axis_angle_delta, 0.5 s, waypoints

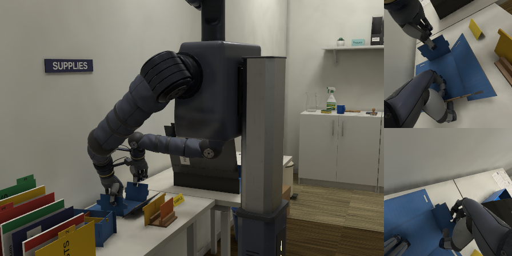R 547 -242 64, -14 19 -97, 57 -79 -24, 20, tips 17 22 107, 17 70 108, 6 43 74, -10 40 66, -22 39 60. L 516 -81 32, -18 23 -96, -30 91 28, 32, tips 16 -21 107, 20 -35 72, 6 -101 124, -13 -109 121, -21 -39 60. Base. Camera -497 1073 577, 49 -86 -15, -87 -50 -1

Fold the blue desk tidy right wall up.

right position: 0.1 2.5 -0.2; rotation: -0.82 -0.58 0.01 6.8; gripper: 2.1; thumb: 0.0 0.0 0.0; index: 0.0 0.1 0.0; middle: 0.0 0.0 0.0; little: 0.0 0.0 0.0
left position: -0.5 0.8 -1.7; rotation: 0.77 0.63 0.00 4.5; gripper: 3.4; thumb: 0.0 -0.1 -0.1; index: 0.0 0.0 0.0; middle: 0.1 -0.5 0.1; ring: -0.5 -0.7 -0.2; little: 0.0 0.0 0.0
base: 0.0 0.0 0.0
